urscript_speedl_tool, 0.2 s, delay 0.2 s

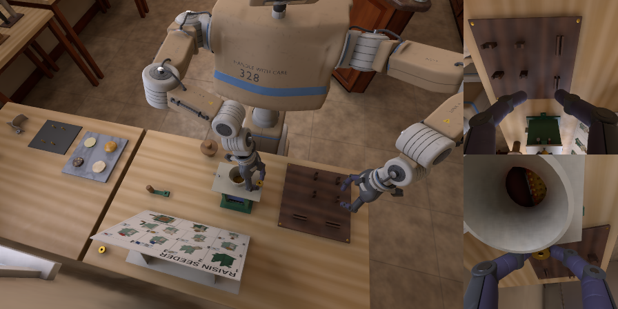R 60 768 303, 29 94 -17, 49 0 87, 19, tips 0 -18 146, 0 18 146. L 325 737 241, -22 97 6, -23 1 -97, 35, tips 0 26 146, 0 -26 147. Base. Camera 913, -4 88 48, 100 4 0

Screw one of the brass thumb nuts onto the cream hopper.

speedl(in_tool([-0.001, 0.000, 0.006, 0.00, 0.00, 0.00]), a=5) # right
rq_move(244) # right
set_thumb([0.000, -0.073, 0.028]) # right
set_index([0.000, 0.105, 0.048]) # right
speedl(in_tool([0.000, 0.000, 0.000, 0.00, 0.00, 0.00]), a=5) # left
rq_move(182) # left
set_thumb([0.000, 0.000, 0.000]) # left
set_index([0.000, 0.000, 0.000]) # left
set_base([0.000, 0.000, 0.00])
